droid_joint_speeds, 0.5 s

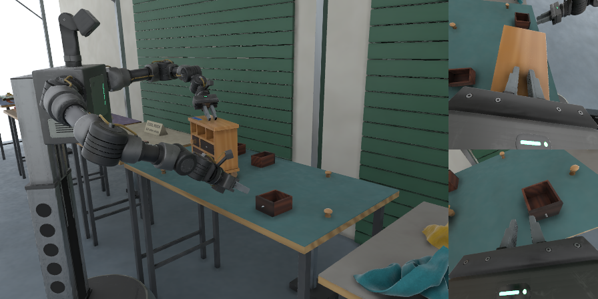R joints 67 58 -92 93 -11 -12 -97, 669 -335 84, 74 37 -56, 45 -90 -1, 25. L joints 95 43 -95 105 -37 10 -94, 587 103 257, 25 -73 -63, -95 -32 -1, 18. Torso joints 784. Base. Camera 528 -1537 574, 6 96 -27, 100 -8 -3

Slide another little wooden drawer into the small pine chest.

[0.23, -0.30, -0.06, -1.00, -0.36, 0.80, -0.24, 0.77, 0.00, 0.00, 0.00, 0.01, 0.00, 0.00, 0.00, 0.83, 0.000, 0.000, 0.000, 0.000]
